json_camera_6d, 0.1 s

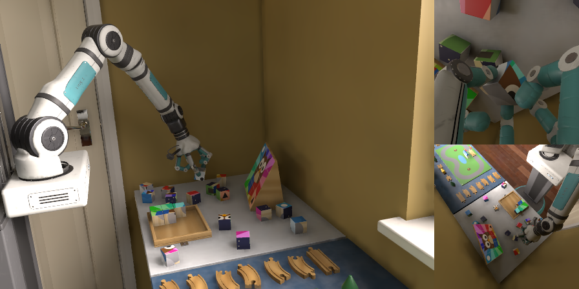R -74 101 1641, 40 87 29, 5 -33 94, 36, tips 0 -31 147, 26 -8 108, 13 20 147, -13 19 147, -25 -8 108. Base. Camera 631, -6 -96 -27
{"arm": {"position": [-0.074, 0.101, 1.641], "rotation": [-0.915, 0.360, 0.181, 0.054, -0.334, 0.941], "gripper": 0.036, "thumb": [0.000, -0.031, 0.147], "index": [0.026, -0.008, 0.108], "middle": [0.013, 0.020, 0.147], "ring": [-0.013, 0.019, 0.147], "little": [-0.025, -0.008, 0.108]}, "base": [0.000, 0.000, 0.000]}

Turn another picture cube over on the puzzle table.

{"arm": {"position": [-0.048, 0.110, 1.607], "rotation": [-0.940, 0.125, 0.318, 0.250, -0.380, 0.891], "gripper": 0.022, "thumb": [0.000, -0.019, 0.142], "index": [0.026, -0.008, 0.108], "middle": [0.010, 0.010, 0.143], "ring": [-0.010, 0.010, 0.144], "little": [-0.025, -0.008, 0.108]}, "base": [0.000, 0.000, 0.000]}
